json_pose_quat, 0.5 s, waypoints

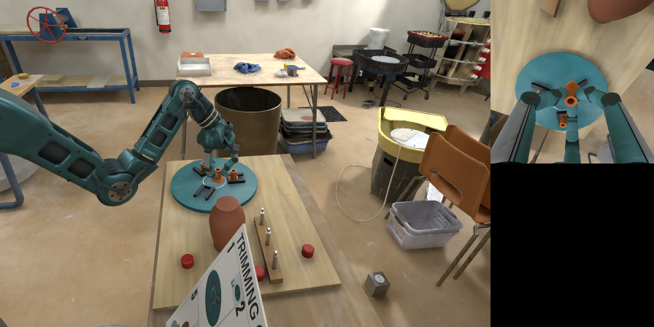R 530 -32 120, 1 0 -100, -83 56 -1, 13, tips 0 -16 152, 12 7 151, -13 7 151. Base. Camera 147 -601 608, 54 63 -56, 77 -63 3
{"arm": {"position": [0.530, -0.032, 0.120], "rotation": [0.006, -0.467, 0.884, -0.004], "gripper": 0.013, "thumb": [0.000, -0.016, 0.152], "index": [0.012, 0.007, 0.151], "middle": [-0.013, 0.007, 0.151]}, "base": [0.000, 0.000, 0.000]}

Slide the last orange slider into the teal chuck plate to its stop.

{"arm": {"position": [0.459, -0.020, 0.074], "rotation": [0.002, -0.459, 0.888, -0.001], "gripper": 0.000, "thumb": [0.000, -0.006, 0.147], "index": [0.001, -0.002, 0.144], "middle": [-0.002, 0.000, 0.145]}}
